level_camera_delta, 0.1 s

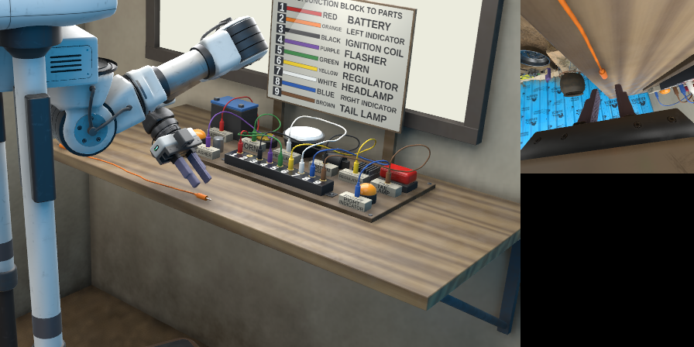R -101 681 1720, 61 63 -47, 61 0 79, 28. Base. Camera 727, 2 36 93, 100 -5 0

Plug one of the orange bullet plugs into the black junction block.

R500505500500500500491
